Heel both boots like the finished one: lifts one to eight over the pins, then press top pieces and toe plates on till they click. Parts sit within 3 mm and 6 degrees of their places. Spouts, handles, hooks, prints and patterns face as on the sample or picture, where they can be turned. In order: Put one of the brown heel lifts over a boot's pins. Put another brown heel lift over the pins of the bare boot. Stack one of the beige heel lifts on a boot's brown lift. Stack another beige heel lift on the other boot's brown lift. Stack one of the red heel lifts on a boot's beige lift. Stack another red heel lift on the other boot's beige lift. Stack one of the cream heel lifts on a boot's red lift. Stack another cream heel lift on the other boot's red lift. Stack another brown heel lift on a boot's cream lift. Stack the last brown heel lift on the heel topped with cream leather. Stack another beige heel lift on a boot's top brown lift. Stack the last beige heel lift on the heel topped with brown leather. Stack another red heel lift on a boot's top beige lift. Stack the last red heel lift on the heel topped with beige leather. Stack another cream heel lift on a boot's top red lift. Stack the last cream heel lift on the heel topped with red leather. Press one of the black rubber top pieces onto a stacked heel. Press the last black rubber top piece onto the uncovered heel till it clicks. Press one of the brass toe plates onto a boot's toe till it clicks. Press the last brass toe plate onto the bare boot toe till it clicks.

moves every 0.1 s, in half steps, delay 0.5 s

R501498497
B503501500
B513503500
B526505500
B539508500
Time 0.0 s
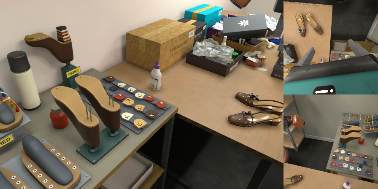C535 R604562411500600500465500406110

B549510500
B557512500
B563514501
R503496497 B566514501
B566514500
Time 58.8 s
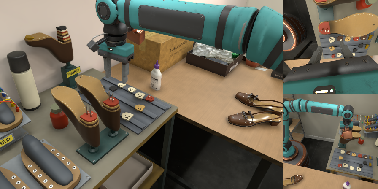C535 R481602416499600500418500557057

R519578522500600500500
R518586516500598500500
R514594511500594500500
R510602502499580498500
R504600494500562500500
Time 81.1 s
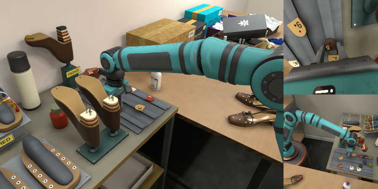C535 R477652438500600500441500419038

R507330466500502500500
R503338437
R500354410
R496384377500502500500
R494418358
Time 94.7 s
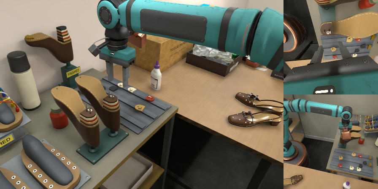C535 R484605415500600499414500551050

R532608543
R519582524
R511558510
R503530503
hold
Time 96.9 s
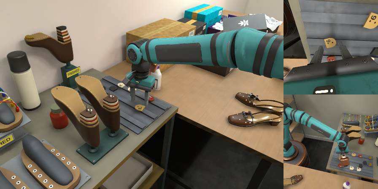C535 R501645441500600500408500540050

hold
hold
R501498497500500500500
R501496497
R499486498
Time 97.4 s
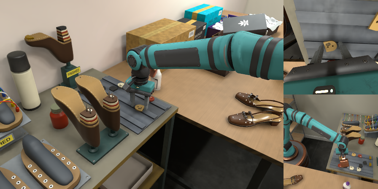C535 R501651441501600500408500540050

R499468498500496500500
R498436495500484500500
R495410489500468500500
R492398482500444500500
R489400474500422500500
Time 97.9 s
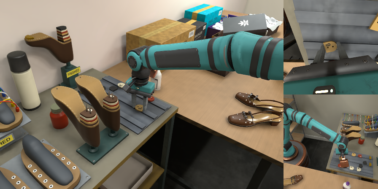C535 R501652441500600500408500540038

R485410472500406500500
R484420468500400500500
R481428467500396500500
R480430465498396501500
R479432461498396501500
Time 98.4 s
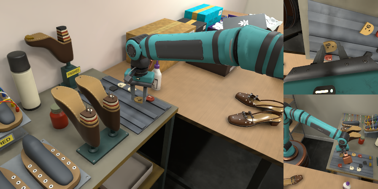C535 R500638439500600500402500521038

R479434461498396501500
R477436458500396500500
R476438456501394502500
R474440452500394500500
R474442452498394501500
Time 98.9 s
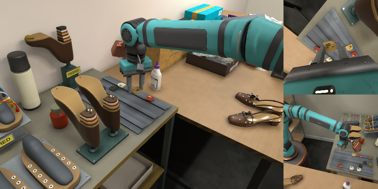C535 R496623433501600500412501452038

R471444449498396501500
R471446449498396501500
R470450448500396500500
R469452444500396500500
R464458439500398500500
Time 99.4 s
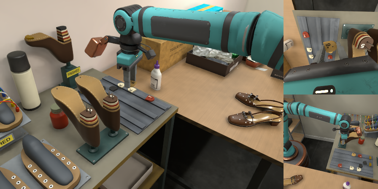C535 R491611425500600501467501406038

R462464434500404500500
R461482432500418500500
R465504435500436500500
R474522452497460499500
R484530470497478499500
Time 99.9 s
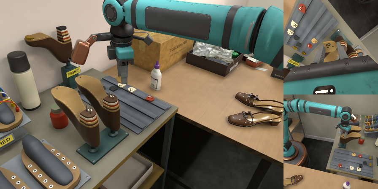C535 R485601415500600500539500408038

R494524487
R498512495500496500500
R501502497
hold
hold
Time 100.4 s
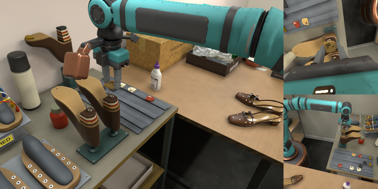C535 R478600403500600500578500437038

R502504499
R503510501
R503518501
R502522499
R501528497
R501530497
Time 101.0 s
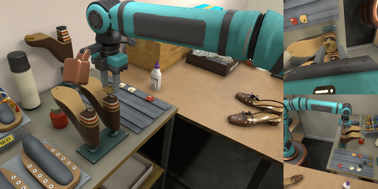C535 R477603402500600500579500439038

R501528497
R502520499
R502510499
hold
hold
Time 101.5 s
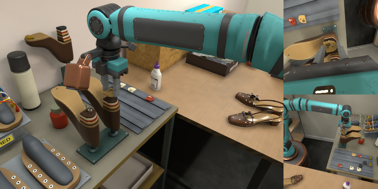C535 R477607403500600500579500439038

hold
R501496497500500500513
R501494497
R501484497
R502468499
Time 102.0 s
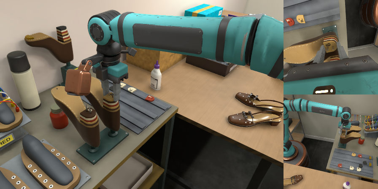C535 R477611403500600500579500439038

R502440504501498502500
R501414513501494502500
R496404541500476500500
R491408574500456500500
R486434607500432500500
R482466628500414500503
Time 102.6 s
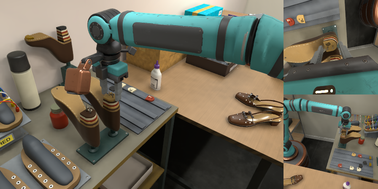C535 R477609403501600500579499439051

R482504637500404500500
R479538636502398499500
R479572621502398499500
R480598603502398499503
R480622579502402499500
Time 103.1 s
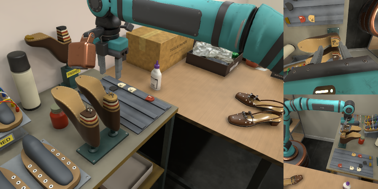C535 R476593412500600500590500456051

R482638558502410499500
R483650536502432499500
R484654518500458500500
R488644503500480500500
R490628493500492500500
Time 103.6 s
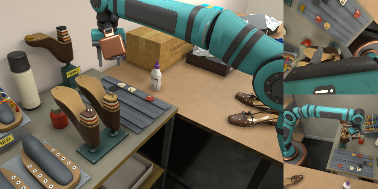C535 R472601438500600499597500523054

R495594489
R497564488
R499534492
hold
hold
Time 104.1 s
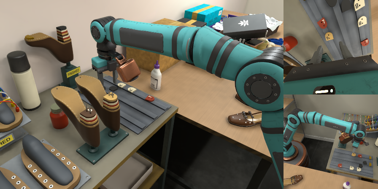C535 R468631446500600499578500563054

hold
hold
R501502497
R501510497
R501524497
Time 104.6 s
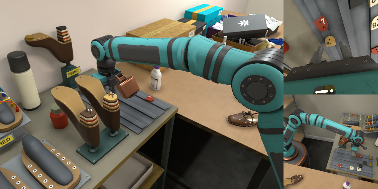C535 R467645445500600500577500564054

R499532498
R499532498
R501526497
R501516497
R501508497500500500474
hold
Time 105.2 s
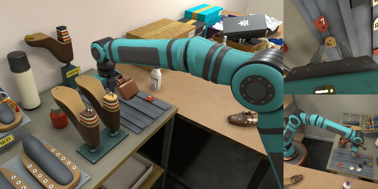C535 R467648445500600500577500564054

hold
hold
hold
R501486497
R502470499
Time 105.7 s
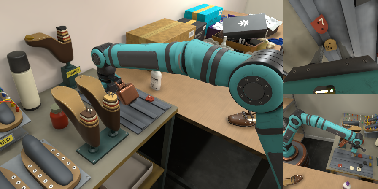C535 R467652445500600500577500564038

R503442503
R504416505
R507392506
R505372502500504500500
R506360493502522499500
R504356485502546499500
R504366474503570501500
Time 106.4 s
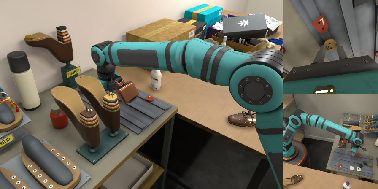C535 R467647445500600500577500564036

R501382469501586502500
R500400461501596502500
R498412457498600501500
R497418449500602500500
R498424442500602500500
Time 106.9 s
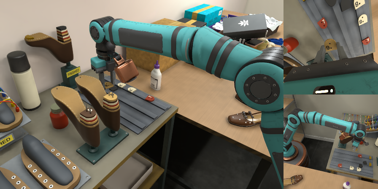C535 R468624445501600500583500556036

R495432434500602500500
R494440428501602502500
R495448424501602502500
R494454417501602502500
R492464414500602500500
